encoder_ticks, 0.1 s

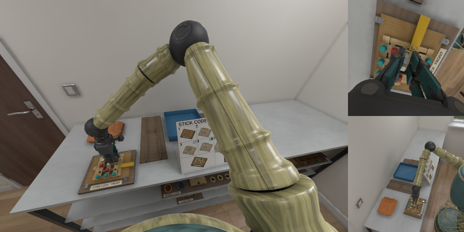R joints 125 -2 52 106 -58 -49 -2, 585 197 932, 1 0 -100, -100 8 -1, 14. Torso joints 637. Base. Camera 134 -23 1500, 77 -21 -60, -27 -96 0
3471,2022,2642,3251,1393,1491,2026,14,637,0,0,2048

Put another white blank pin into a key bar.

3470,2022,2641,3255,1388,1499,2026,0,637,0,0,2048
